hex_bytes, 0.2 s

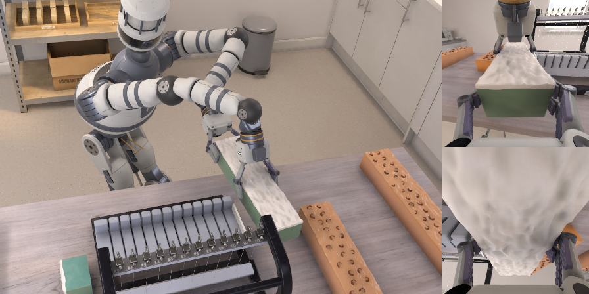R 183 1019 955, 18 90 -40, 91 0 41, 93. L 115 1020 1104, 41 21 -89, -91 0 -42, 93. Camera 1122, 5 67 74, 100 -8 0

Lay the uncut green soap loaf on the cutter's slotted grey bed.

78E7686907EA7F17DC4EF9608B577A8358097F94F5
